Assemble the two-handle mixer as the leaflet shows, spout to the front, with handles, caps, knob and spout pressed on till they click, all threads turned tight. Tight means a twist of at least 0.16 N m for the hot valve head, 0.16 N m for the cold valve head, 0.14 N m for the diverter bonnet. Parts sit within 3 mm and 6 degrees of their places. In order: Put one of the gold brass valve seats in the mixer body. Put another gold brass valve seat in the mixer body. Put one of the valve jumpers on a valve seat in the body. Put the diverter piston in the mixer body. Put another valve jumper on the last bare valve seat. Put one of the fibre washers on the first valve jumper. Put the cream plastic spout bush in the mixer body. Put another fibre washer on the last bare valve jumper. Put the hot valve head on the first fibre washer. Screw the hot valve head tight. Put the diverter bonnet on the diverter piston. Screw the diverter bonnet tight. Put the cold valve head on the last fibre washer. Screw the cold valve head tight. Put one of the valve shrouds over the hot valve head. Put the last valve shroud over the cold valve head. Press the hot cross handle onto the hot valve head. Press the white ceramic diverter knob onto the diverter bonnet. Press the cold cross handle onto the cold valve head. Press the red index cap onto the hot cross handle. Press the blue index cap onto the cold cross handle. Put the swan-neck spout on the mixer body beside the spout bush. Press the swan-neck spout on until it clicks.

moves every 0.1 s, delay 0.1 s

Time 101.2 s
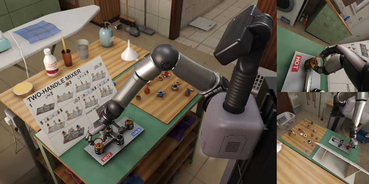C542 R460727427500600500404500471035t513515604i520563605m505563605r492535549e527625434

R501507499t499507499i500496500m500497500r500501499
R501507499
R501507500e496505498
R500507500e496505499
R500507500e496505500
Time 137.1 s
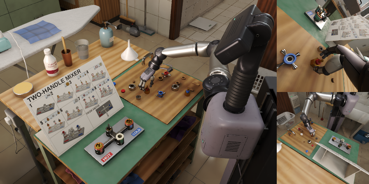C542 R515738525500600500419500442037t513514604i520565605m505564605r492534556e595667512

R500509499
hold
hold
Rt500504500i500497500m500496500
Rt500505500i500496500m500495500
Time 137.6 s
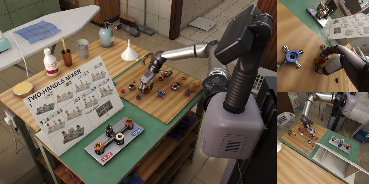C542 R515742526500600500418500442037t513514604i520565605m505564605r492534556e594668512

Ri500496500
Rt500504500i500496500m500495500
Rt500504500i500496500m500495500
Ri500496500m500495500
Rt500499500i500496500m500501500
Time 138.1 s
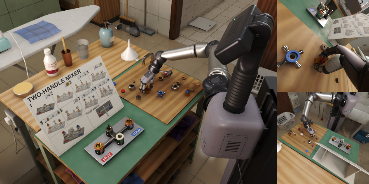C542 R515742526500600500418500442026t513520604i520559605m505558605r492534556e594668512

Rt500501499i500501500m500499499
Rt500507499i500499500m500496499r500500499
Rt501513497i499497499m500493498r500500497
Rt501515497i499494499m500492498
hold
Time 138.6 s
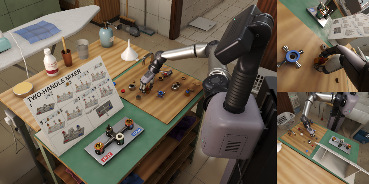C542 R515742526500600500418500442024t513521604i520558605m505557605r492534555e594668512

Ri500494498r500500498
Rr500500498
Rr500500498
hold
Rm499492497r500500498
R500497499
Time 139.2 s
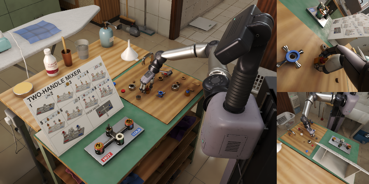C542 R515742526500600500418500442023t513521604i520557605m506557605r492534551e594668512

R499485498
R497472494t501514496i499495499r500501498
R491460483500496500500
R484455469500491500500
R477458457500487500500
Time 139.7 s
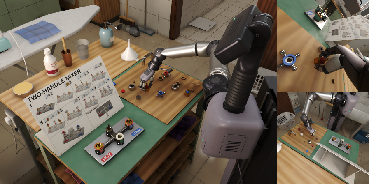C542 R514735524500600500419500441023t513521604i520558605m505557605r492535548e596667512

R472464448500485500500i500494499r500501499
R469472443500484500500
R467477440500484500500
R466481439500484500500
R466485438500484500500
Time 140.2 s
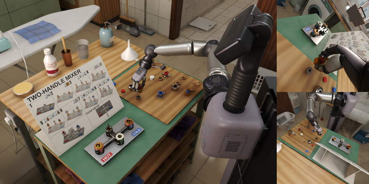C542 R504722505500600500432500427023t513521604i520558605m505557605r492536547e590668513

R466487437500484500500
R467489437500485500500
R467491436500485500500
R466492436500485501500t500513496m500492497e447509491
R466494436500484501500e445509487
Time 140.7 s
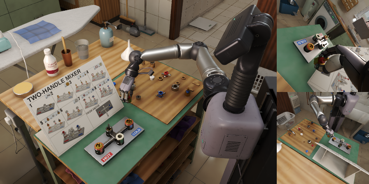C542 R490717481500600500449500414023t513521604i520558605m505557605r492536547e572670513

R466495436500484501500e442511482
R466497436500484500500
R467498436500485500500
R467500436500485500500
R467501436500485501500
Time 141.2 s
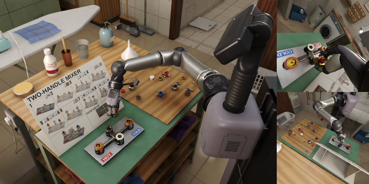C542 R476716456500600500469500405023t513521604i520557605m505557605r492536547e549674506

R467503437500484501500
R468505439500485501500e451507454
R474508449500486501500
R481510460500489500500
R489508476500492500500
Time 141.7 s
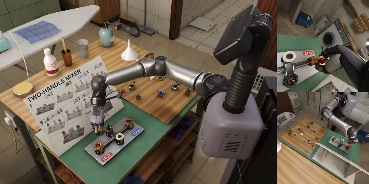C542 R464717434500600500487500401023t513521604i520557605m505557605r492536547e528676490

hold
hold
R501500497500500501500
R501499498
hold
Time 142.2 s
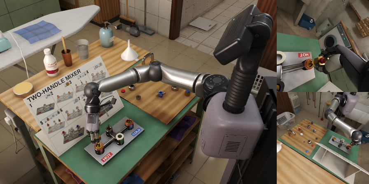C542 R460720427500600500496500400023t513521604i520557605m505557605r492536547e523677484

R501499499
R501501499
R501504499
R501506499
R501507499
R501507499
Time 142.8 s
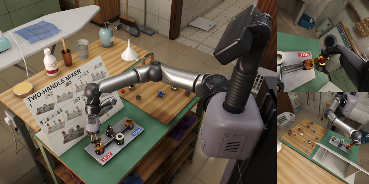C542 R460721426500600500496500400023t513521604i520557605m505557605r492536547e524677484

R501506498
R501506498
R501506499
R501505499
R501503499
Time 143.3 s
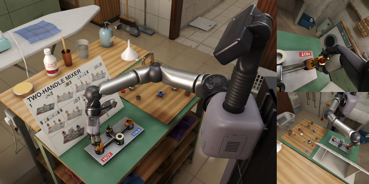C542 R460724426500600500496500400023t513521604i520557605m505557605r492536547e524679484

R501502499
hold
R501501499
R501501499
R501502499
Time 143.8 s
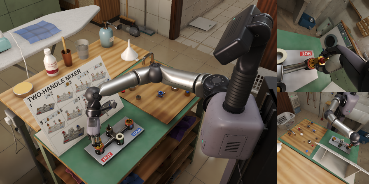C542 R460725426500600500496500400023t513521604i520557605m505557605r492536547e524679484

R501503499
R501499499
hold
hold
hold
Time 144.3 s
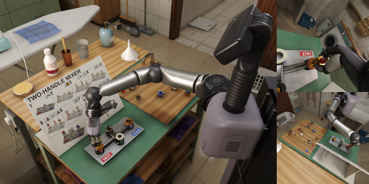C542 R460726426500600500496500400023t513521604i520557605m505557605r492536547e524679484

hold
hold
R500501498
R500502498
hold
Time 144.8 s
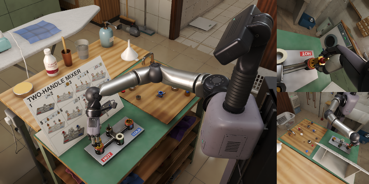C542 R460726426500600500496500400023t513521604i520557605m505557605r492536547e524679484

R502502498
hold
R503501499
R502501500
R501501501
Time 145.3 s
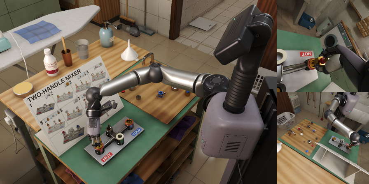C542 R460726426499600500496500400023t512521604i520557605m505557605r492536547e524679484

R500502501
R499502501
R499502500
R499501499
R499501498
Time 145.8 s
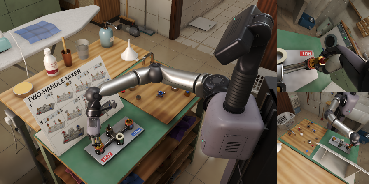C542 R460726426499600500496500400023t512521604i520557605m505557605r492536547e524679484

R500501497
R501501497
R503501497
R503501498
R503501500
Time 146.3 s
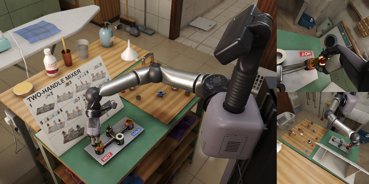C542 R460726426500600500496500400023t512521604i520557605m505557605r492536547e524679483

R502501501
R502501502
R500502501
R500502500
R499502499
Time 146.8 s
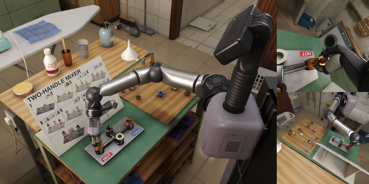C542 R460726426499600500496500400023t512521604i520557605m505557605r492536547e524679484

hold
hold
R501501499
hold
hold
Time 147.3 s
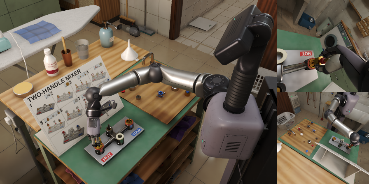C542 R460726426500600500496500400023t512521604i520557605m505557605r492536547e524679484

R501498499t502513498i499494499
R501496499
R501495499
hold
R500497499
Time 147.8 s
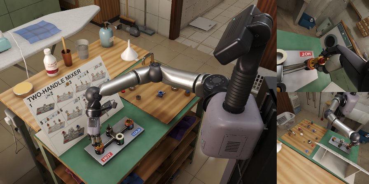C542 R460725426500600500496500400023t513521605i520557605m505556605r492536547e524678484

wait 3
R501499499
R501500499
hold
R501501499t500514496i499494498
R501501499
R501501499
